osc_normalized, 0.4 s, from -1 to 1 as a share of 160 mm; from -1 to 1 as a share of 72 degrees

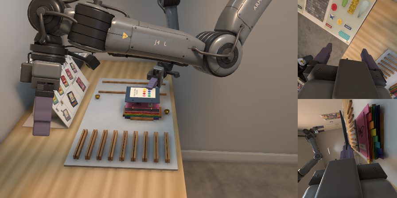R 145 -236 930, 72 68 -16, -8 -15 -99, 2. L 635 266 1177, 25 28 -93, -12 -94 -31, 94. Base. Camera 657 779 1496, -39 -78 -48, -90 43 4

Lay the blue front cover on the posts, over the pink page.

[-0.001, 0.000, -0.036, 0.000, 0.000, 0.000, 1.00, 0.000, 0.000, 0.000, 0.000, 0.000, 0.000, -1.00, 0.000, 0.000, 0.000]
